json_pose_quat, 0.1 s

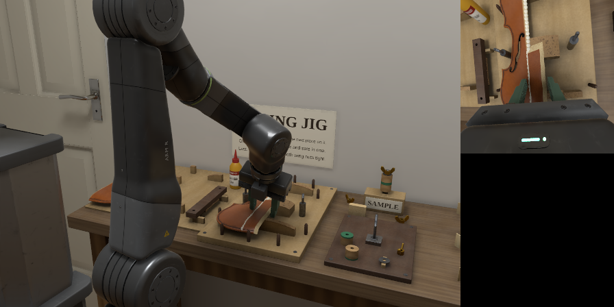R 447 -43 54, 38 22 -90, 10 -97 -20, 42. Base. Camera -416 -460 507, 82 48 -31, 50 -86 -1
{"arm": {"position": [0.447, -0.043, 0.054], "rotation": [0.108, -0.973, -0.031, -0.200], "gripper": 0.042}, "base": [0.000, 0.000, 0.000]}

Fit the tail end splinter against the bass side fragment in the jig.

{"arm": {"position": [0.448, -0.046, 0.068], "rotation": [0.105, -0.974, -0.033, -0.199]}}
